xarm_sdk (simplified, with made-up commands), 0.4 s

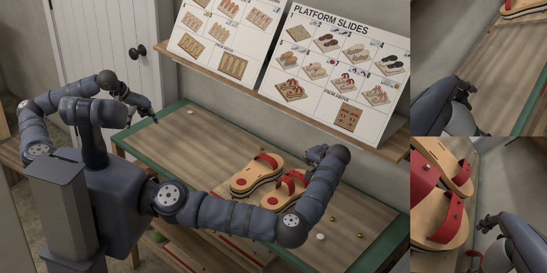R 513 -551 883, 37 -13 -92, 60 79 13, 76, tips 15 2 124, 23 92 125, 6 93 125, -10 40 66, -22 39 59. L 492 110 921, 0 0 -100, -64 77 0, 63, tips 15 6 124, 15 -100 125, 6 -43 74, -10 -41 66, -22 -39 60. Base. Camera -837 -717 1991, 74 32 -59, 39 -92 -1
right.set_servo_cartesian([512.7, -550.6, 883.2, 172.1, 21.6, 139.6])
right.set_gripper_position(669)
right.move_thumb(15.1, 1.7, 124.1)
right.move_index(23.3, 92.0, 125.5)
right.move_middle(5.9, 92.6, 125.2)
right.move_ring(-9.9, 40.0, 66.0)
right.move_little(-21.8, 39.5, 59.4)
left.set_servo_cartesian([492.1, 110.2, 921.4, -180.0, 0.0, -140.1])
left.set_gripper_position(559)
left.move_thumb(15.1, 6.5, 124.4)
left.move_index(14.8, -100.1, 125.5)
left.move_middle(5.7, -43.2, 74.3)
left.move_ring(-10.2, -40.5, 66.1)
left.move_little(-21.7, -38.8, 60.0)
base.move(0.0, 0.0, 0.0)

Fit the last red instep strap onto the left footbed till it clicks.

right.set_servo_cartesian([516.9, -562.4, 860.7, 180.0, 16.8, 144.5])
right.set_gripper_position(667)
right.move_thumb(15.0, 1.5, 124.9)
right.move_index(23.3, 92.2, 125.5)
right.move_middle(6.7, 91.8, 125.9)
right.move_ring(-9.9, 39.9, 66.1)
right.move_little(-21.3, 39.5, 58.6)
left.set_servo_cartesian([492.0, 110.6, 921.4, -180.0, -0.1, -140.1])
left.set_gripper_position(560)
left.move_thumb(15.3, 6.5, 124.4)
left.move_index(14.9, -100.1, 125.6)
left.move_middle(6.2, -43.6, 73.7)
left.move_ring(-10.2, -40.6, 65.8)
left.move_little(-21.2, -38.8, 59.5)
